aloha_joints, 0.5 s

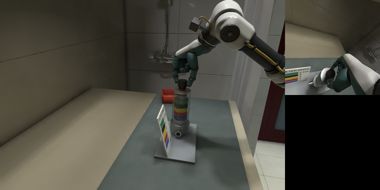R joints 37 -1 88 -26 -95 47, 576 -294 206, 9 8 -99, 60 -80 -1, 22, tips 14 21 124, 15 72 125, 6 44 67, -10 42 58, -22 41 52. Torso joints 448. Base. Camera 718 346 410, -2 -93 -37, -100 2 -1
[0.639, -0.015, 1.531, -0.454, -1.666, 0.816, 0.23, 0.014, 0.021, 0.124, 0.015, 0.072, 0.125, 0.006, 0.044, 0.067, -0.010, 0.042, 0.058, -0.022, 0.041, 0.052, 0.448, 0.000, 0.000, 0.000]

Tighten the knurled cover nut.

[0.618, 0.309, 1.635, 0.501, -1.617, -0.027, 0.24, 0.015, 0.020, 0.124, 0.015, 0.072, 0.125, 0.006, 0.044, 0.074, -0.010, 0.040, 0.066, -0.021, 0.040, 0.059, 0.448, 0.000, 0.000, 0.000]
